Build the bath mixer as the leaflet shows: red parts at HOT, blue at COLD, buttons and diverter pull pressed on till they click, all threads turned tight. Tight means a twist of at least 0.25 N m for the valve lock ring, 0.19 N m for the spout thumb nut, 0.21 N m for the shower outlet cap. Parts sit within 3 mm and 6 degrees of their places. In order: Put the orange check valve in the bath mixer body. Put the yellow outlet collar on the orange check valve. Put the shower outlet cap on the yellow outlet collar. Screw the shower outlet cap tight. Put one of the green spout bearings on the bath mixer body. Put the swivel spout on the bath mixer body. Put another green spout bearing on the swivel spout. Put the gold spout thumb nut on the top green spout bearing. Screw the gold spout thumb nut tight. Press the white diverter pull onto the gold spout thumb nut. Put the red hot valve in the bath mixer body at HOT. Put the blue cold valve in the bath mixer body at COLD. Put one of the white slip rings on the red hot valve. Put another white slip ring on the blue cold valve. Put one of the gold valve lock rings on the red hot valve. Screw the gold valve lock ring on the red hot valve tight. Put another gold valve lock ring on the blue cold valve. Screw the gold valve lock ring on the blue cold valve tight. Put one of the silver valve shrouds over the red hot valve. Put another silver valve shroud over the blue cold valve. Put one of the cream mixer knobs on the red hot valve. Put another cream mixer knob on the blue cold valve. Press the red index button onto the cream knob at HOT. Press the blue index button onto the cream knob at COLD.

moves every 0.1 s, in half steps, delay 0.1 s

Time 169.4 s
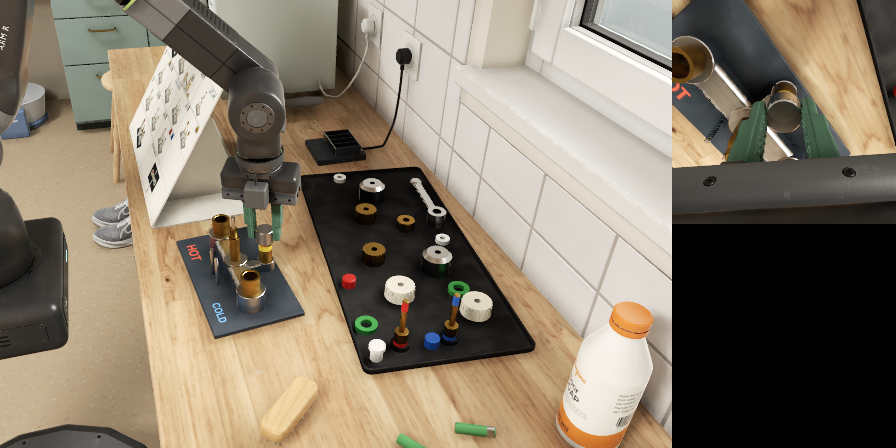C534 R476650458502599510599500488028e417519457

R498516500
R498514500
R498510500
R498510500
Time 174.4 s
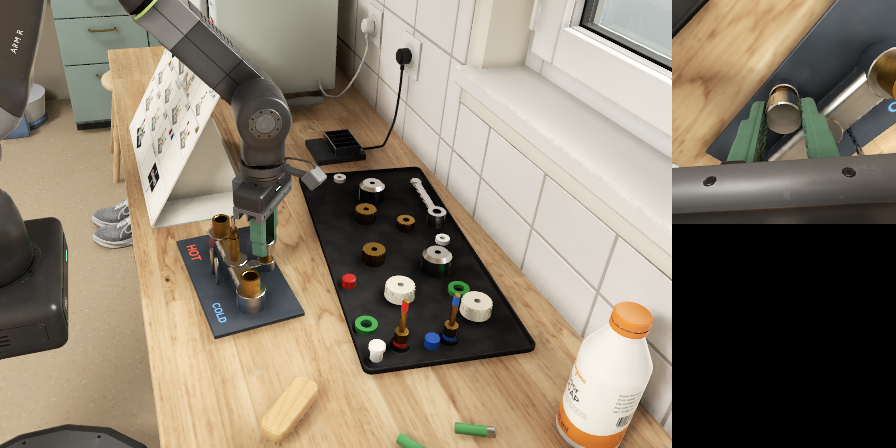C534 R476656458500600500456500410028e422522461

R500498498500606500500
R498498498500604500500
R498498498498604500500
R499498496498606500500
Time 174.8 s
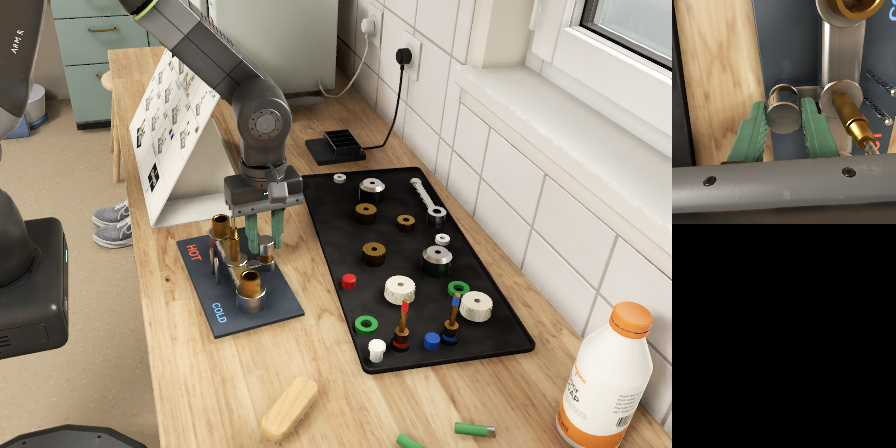C534 R476656458500600500403500478028e422522461

R499498496500606500500
R499498496500606500500
R498498498498606500500
R498498498500606500500
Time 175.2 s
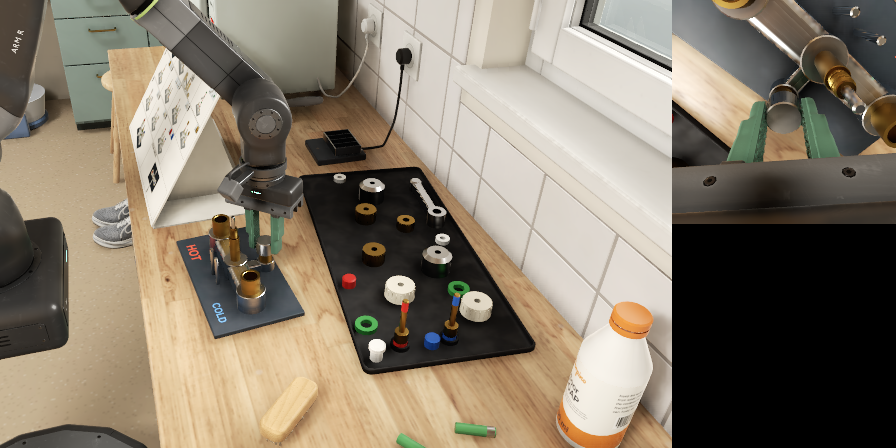C534 R476656458500600500411500546028e422522461

R496498497500606500500
R497498495500590500510
R497496495502552502500
R497496495502512502500
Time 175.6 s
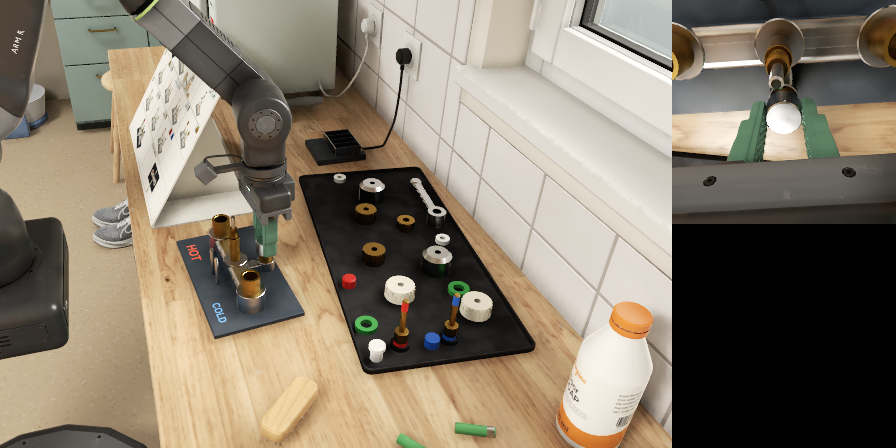C534 R476656458500600501461499592028e422522461

R497496495500464500500
R498498498498422498500
R498500502498402500500
R498500502500396500500
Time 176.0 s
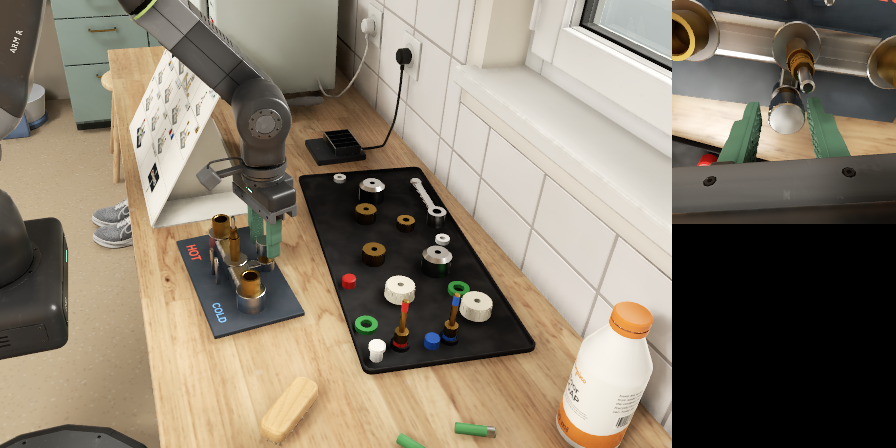C534 R476656458500600500432500573038e422522460

R498498500500394500500
R498498500500394500500
R498498502500394500500
R498500500500396500500
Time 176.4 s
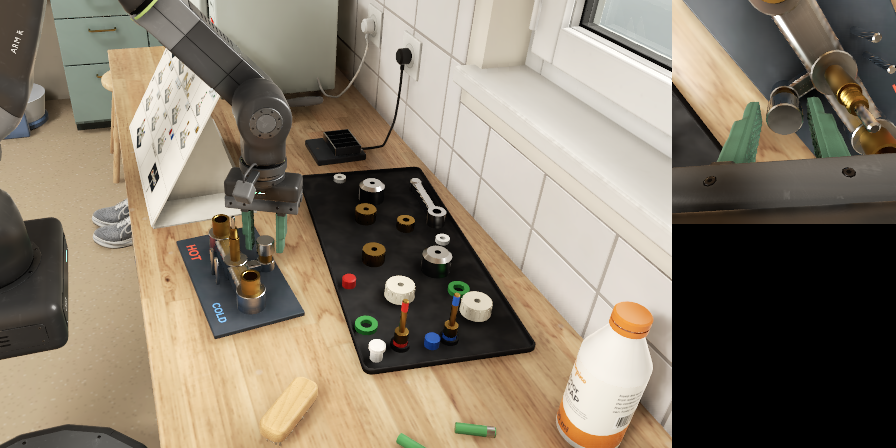C534 R476656458500600500400500502038e422522461

R498500500500396500500
R498498500500394500500
R498498500500394500500
R498498500500394500500
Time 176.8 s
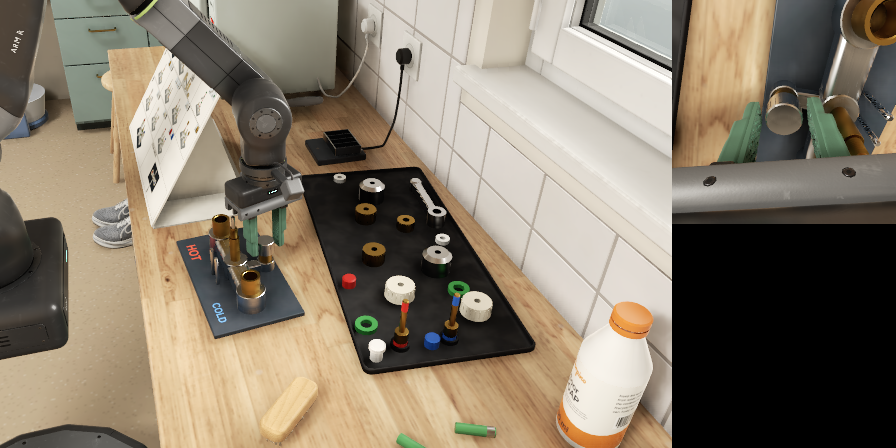C534 R476656458500600500428500430038e422522461

R498500500500394500500
R498498500500394500500
R496498499500394500500
R498498500500394500500
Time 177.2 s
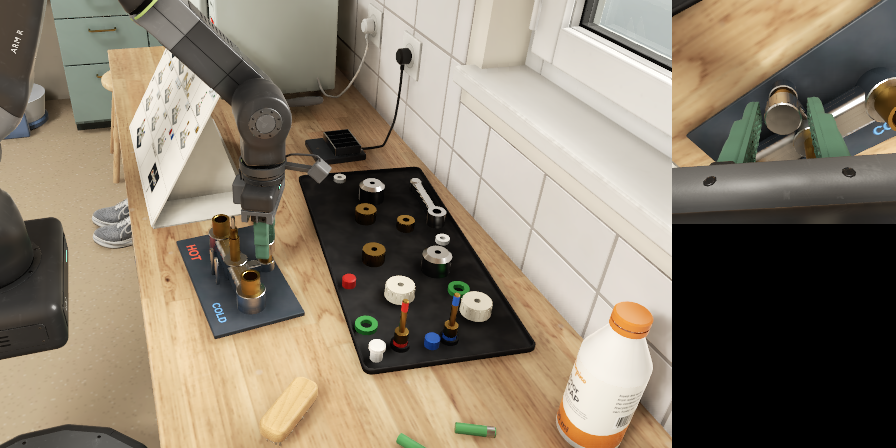C534 R476656458500600500500500400038e422522461

R498500500500396500500
R498500500500396500500
R498498500500394500500
R498498500500394500500
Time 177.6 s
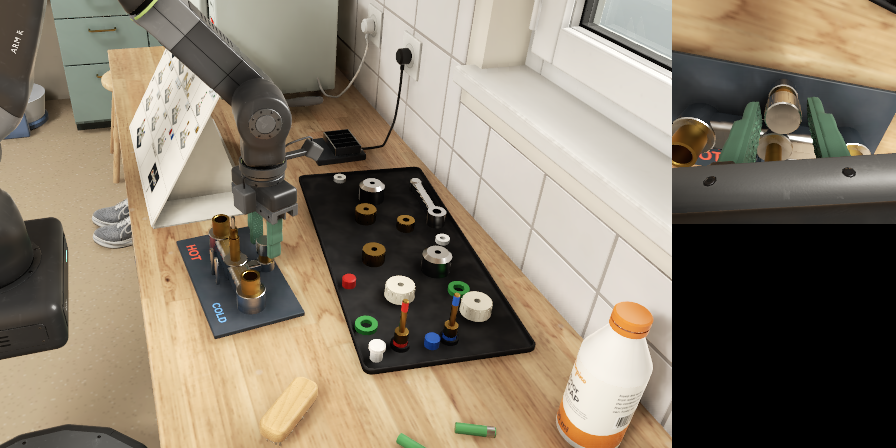C534 R476656458500600500578500438038e422522461

R498498500500394500500
R498500500500394500500
R498500500500394500500
R498498500500402500500
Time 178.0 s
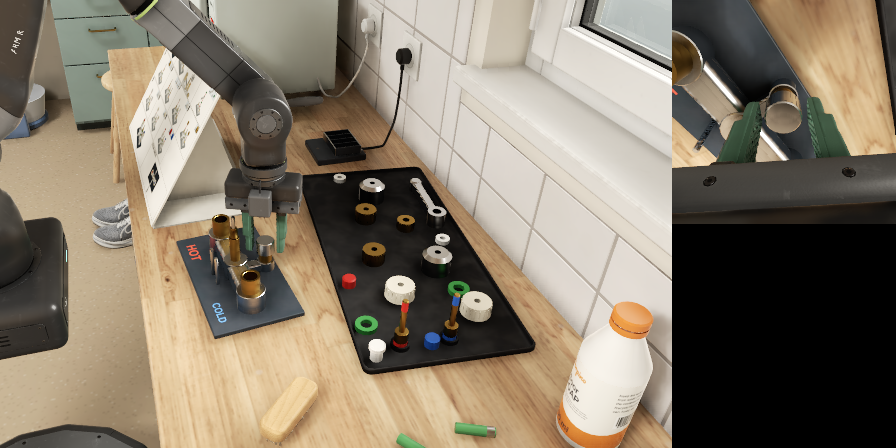C534 R476656458500600500600500503038e422522461

R498498500500440498500
R498498500500478498500
hold
R498498500500500500462
